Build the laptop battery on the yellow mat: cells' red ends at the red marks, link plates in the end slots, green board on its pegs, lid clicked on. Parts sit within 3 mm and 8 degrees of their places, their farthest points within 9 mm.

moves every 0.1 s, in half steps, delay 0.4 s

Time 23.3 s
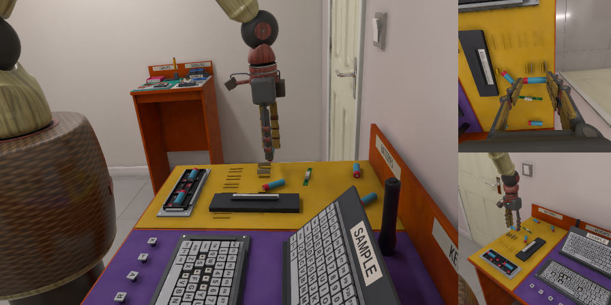C523 R514578447501600500519500598055e447427441

R390498502
R406500500
R421504501500500503500
R443510500
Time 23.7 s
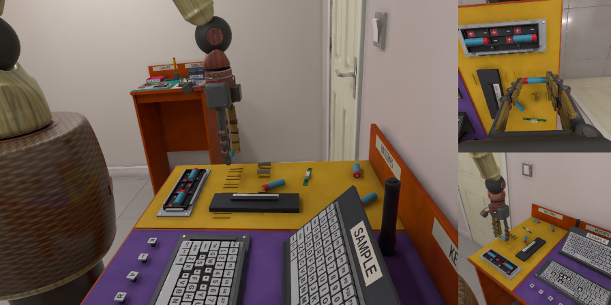C523 R488578448501600500518500598055e434418441

R460514500
R477512499501498502500
R490506500
R496500498
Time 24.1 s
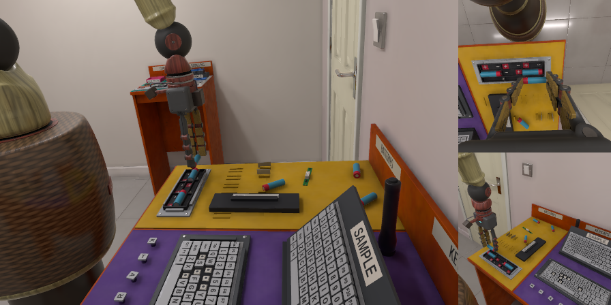C523 R467578449501600500517500599055e425413442

hold
hold
hold
hold
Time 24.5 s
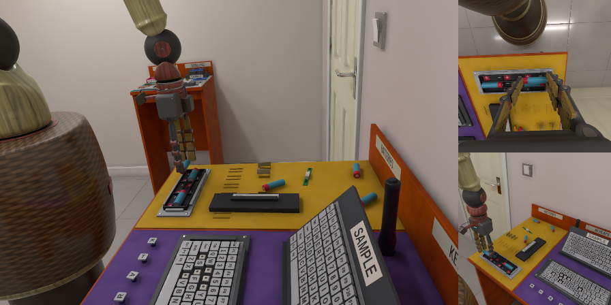C523 R462581449500600500516500599055e424414442

hold
R500498497
hold
hold
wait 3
